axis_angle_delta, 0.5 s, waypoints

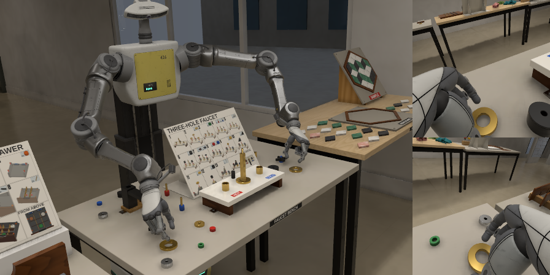R 811 -418 40, 31 28 -91, 67 -74 0, 37, tips 13 14 127, 17 87 129, 6 47 80, -11 44 71. L 682 326 49, -1 -43 -90, -100 1 0, 37, tips 13 -14 127, 16 -88 128, 7 -47 80, -11 -43 71. Base. Camera 1820 -1029 717, -76 58 -30, 62 78 -6

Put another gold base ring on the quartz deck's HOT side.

right position: 0.0 -0.1 -0.1; rotation: -0.80 0.04 0.60 0.3; gripper: 3.7; thumb: 0.0 0.0 0.0; index: 0.0 0.0 0.0; middle: 0.0 0.0 0.0; ring: 0.0 0.0 0.0
left position: 0.0 0.0 -1.0; rotation: 0.44 -0.65 0.63 0.3; gripper: 3.7; thumb: 0.0 0.0 0.0; middle: 0.0 0.0 0.0; ring: -0.1 0.0 0.0
base: 0.0 0.0 0.0
